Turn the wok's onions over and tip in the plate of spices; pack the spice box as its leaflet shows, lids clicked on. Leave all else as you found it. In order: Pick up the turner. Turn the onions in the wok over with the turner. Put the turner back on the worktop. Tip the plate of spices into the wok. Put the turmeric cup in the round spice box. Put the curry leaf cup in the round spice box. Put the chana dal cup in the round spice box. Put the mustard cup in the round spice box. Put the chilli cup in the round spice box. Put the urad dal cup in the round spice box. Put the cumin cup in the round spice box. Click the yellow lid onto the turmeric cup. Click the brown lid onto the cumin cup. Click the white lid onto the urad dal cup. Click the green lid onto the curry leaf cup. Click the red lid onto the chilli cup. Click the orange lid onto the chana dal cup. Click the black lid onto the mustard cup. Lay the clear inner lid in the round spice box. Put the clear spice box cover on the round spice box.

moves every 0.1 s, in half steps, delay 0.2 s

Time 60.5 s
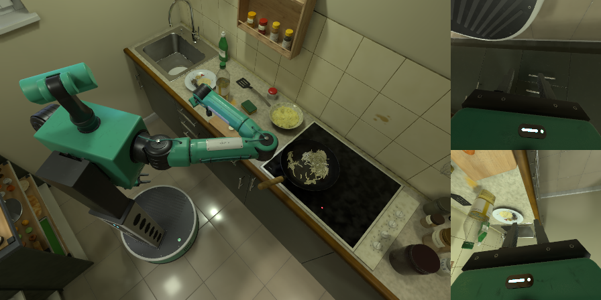C560 R464740469481581556421522443034e541697370 L357910426573561532457503590050e316791374

R460548581510512465500e449524634
R460548581510512465500e436528631
R460550581508510465500e427530622
R460550581508510467500e419528614
R460548579508512467500
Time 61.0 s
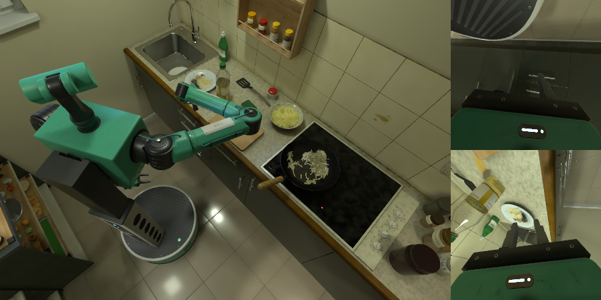C560 R454754492511577563427550453034e529705406 L357910426573561532457503590050e316791374

R460548579507510465500
R460548579507510465500
R460548579506510466500e392520583
R461548577504510466500e381492584
R461546577504510466500e367472583
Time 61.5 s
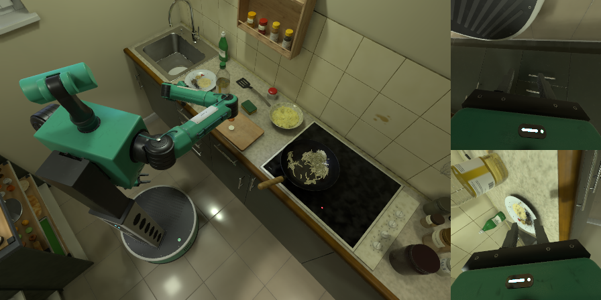C560 R444766512537566565441571462034e505712434 L357910426573561532457503590050e316791373

R461542575504510466500e357474572
R464538572504510468500e360500553
R475528554502508476500
R484518531499504485500
R495508513499502494500
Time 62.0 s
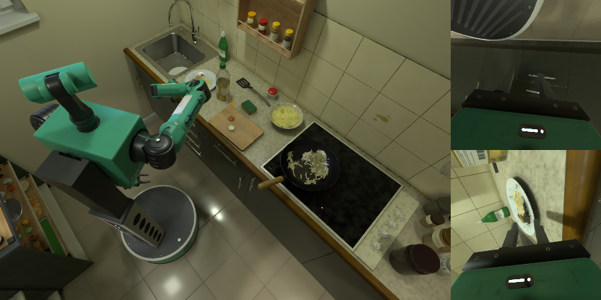C560 R433780534563547563465588470034e470709453 L357910426573561532457503590050e316791374

hold
hold
hold
hold
hold
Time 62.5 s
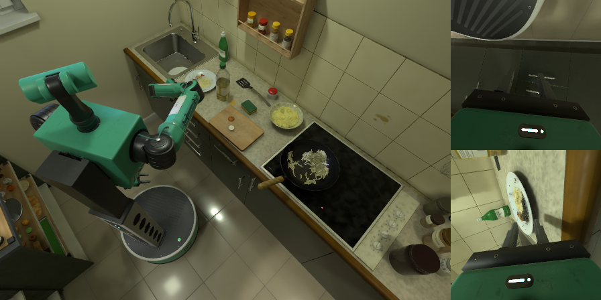C560 R431781537566544561468590470034e461712455 L357910426573561532457503590050e316791374

R505498497
R507498498
hold
hold
hold
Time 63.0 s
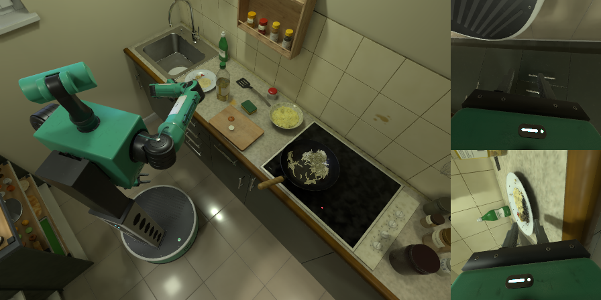C560 R432781537565544561468590470034e462712455 L357910426573561532457503590050e316791374

hold
hold
hold
R506508501
R511520507
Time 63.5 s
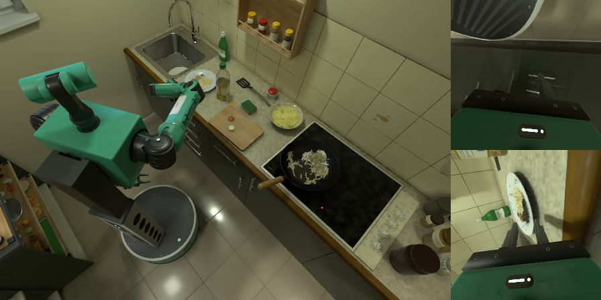C560 R432781537565544561468590470034e462712455 L357910426573561532457503590050e316791374

R517530514
R524532520
R527522523
R527508523
R526500521
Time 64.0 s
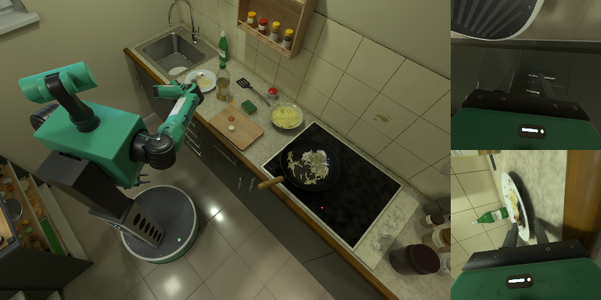C560 R436787541566544561468590470034e461716454 L357910426573561532457503590050e316791374

R523500516
R514500510
hold
hold
hold
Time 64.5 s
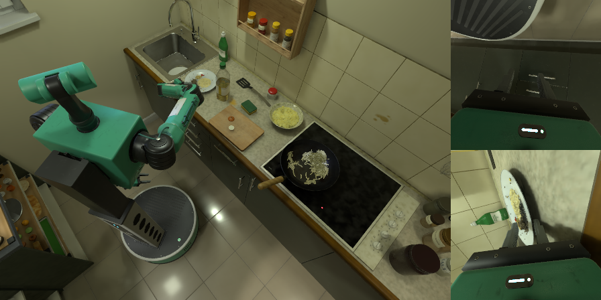C560 R441789546565544561468590470034e461717454 L357910426573561532457503590050e316791374

R502500499502500500466
hold
hold
hold
hold
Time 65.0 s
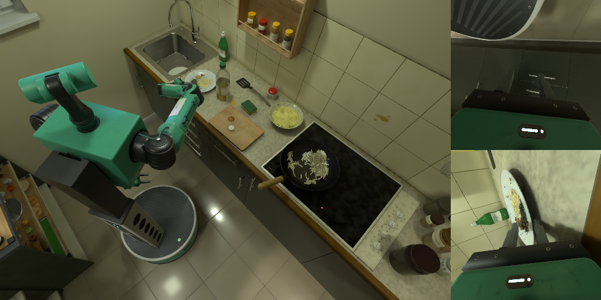C560 R441789546565544562468590470034e461717454 L357910426573561532457503590050e316791374

hold
hold
hold
R501494496500500498500
R500486498503500495500
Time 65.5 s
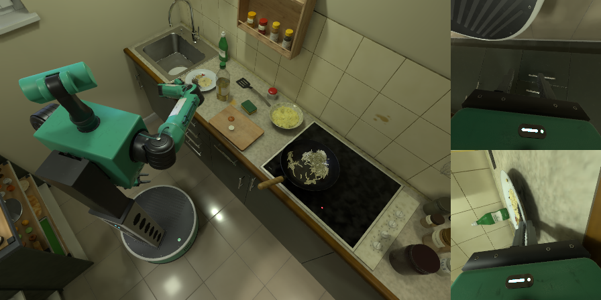C560 R441789546566543562469590471005e461717454 L357910426573561532457503590050e316791374

R500474498508500492500
R499464498511500488500
R499452496511500488500
R496438493513500489500
R494428492510500492500e497446512
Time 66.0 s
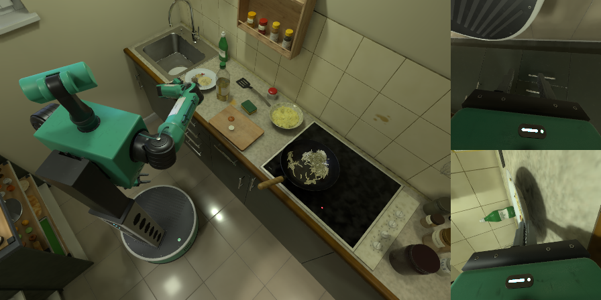C560 R441783546569534564475594476003e460716454 L357910426573561532457503590050e316791374

R494416492e499428512
R497402495
R501396496
R504396499
R502392499503500497500
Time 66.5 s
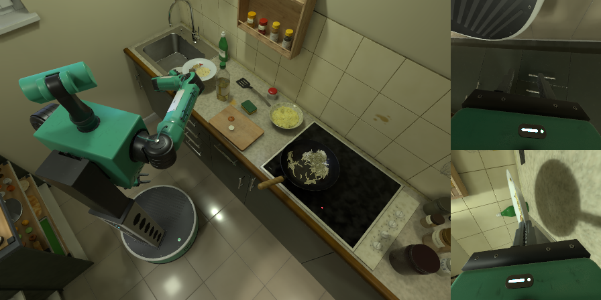C560 R440763545570529566478596480003e462701456 L357910426573561532457503590050e316790374

R500394498
R500392498
R500394498
R500394498
R502396499
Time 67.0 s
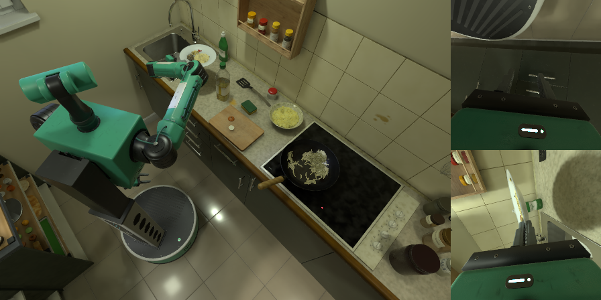C560 R440736545570530565479596480003e468683455 L357910426573561532457503590050e316791374

R500396498
R500402498
R501412496
R501432496
R501454496
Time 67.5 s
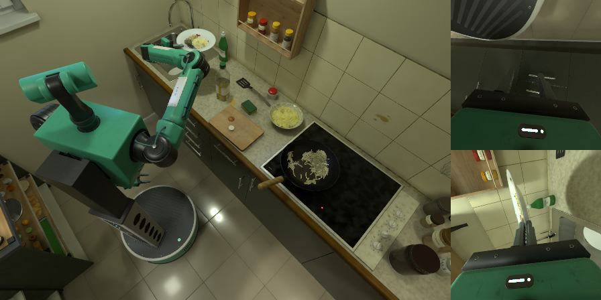C560 R440710545570529565479596480003e470668452 L357910426573561532457503590050e316791374

R500474498
hold
hold
hold
R501496496503500497500
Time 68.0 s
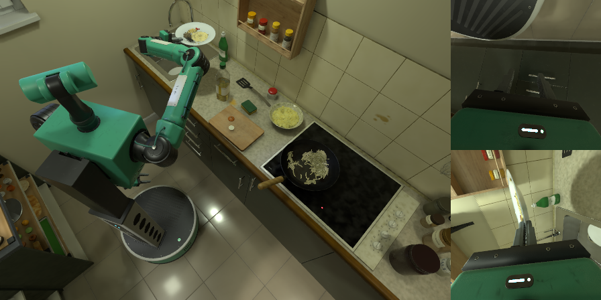C560 R440702545570529565479596480003e470663450 L357910426573561532457503590050e316791374

R501496496505500495500
R504494493
R514492485503504497500
R532488471502510499500
R552484457503516497500
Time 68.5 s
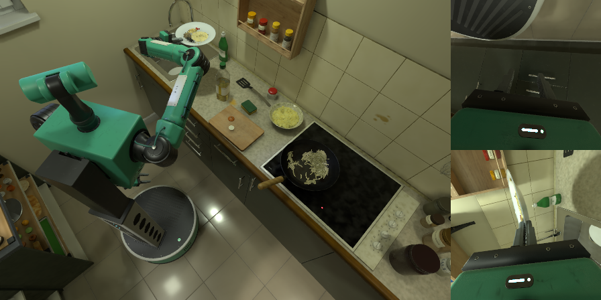C560 R441702544570528566480596481003e471663450 L357910426573561532457503590050e316791374

R569482443503520497500e535470475
R582484433502524499500e537458468
R588486427502526499500e543462465
R590490425503526497500e540460462
R590496425503526497500e542468463
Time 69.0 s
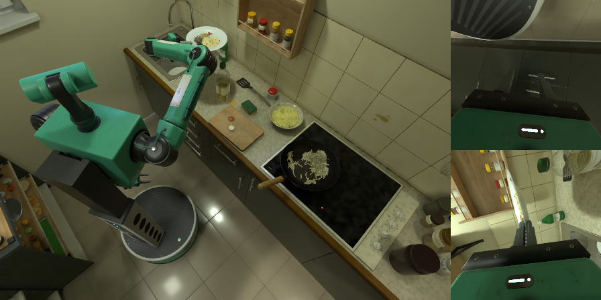C560 R457699531581528552476596485003e479657444 L357910426573561532457503590050e316791373

R590500425501526496500e548484464
R588504427501526496500e549492467
R588508427503526497500e538480464
R586512426503526497500e536482463
R584514424501526496500e543498465
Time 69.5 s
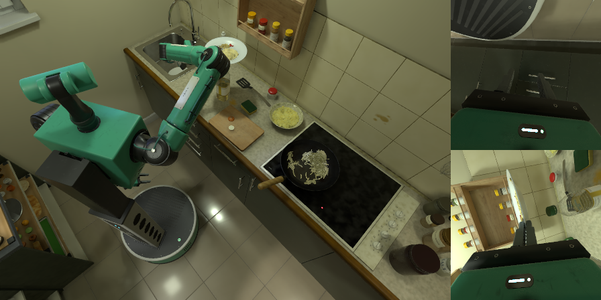C560 R481700512591528530473596492003e491651435 L357910426573561532457503590050e316791373

R584520426501526496500e549510467
R583524428501526496500
R583528428500526498500
R581528427500526498500e539508466
R579530429499526496500e530502468
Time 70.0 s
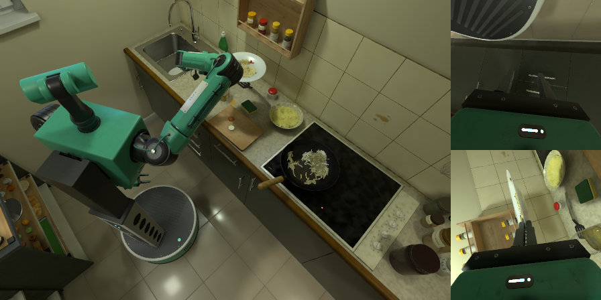C560 R504706493596528507472596499003e504650425 L357910426573561532457503590050e316791373

R575532430499526496500e530506470
R574536431499524496500e532512471
R574538431501524496500e532516471
R574540431501524496500e534522469
R572540431499524496500e534528469
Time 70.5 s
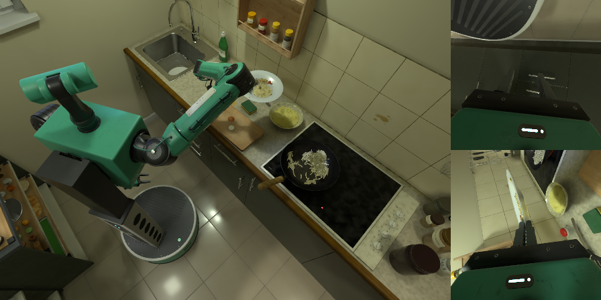C560 R526716474595528484472596505003e514653415 L357910426573561532457503590050e316791373

R572542433499524496500e531530473
R569542434499524498500e532534471
R569544436499524498500
R569546434499522496500
R567546436499522496500
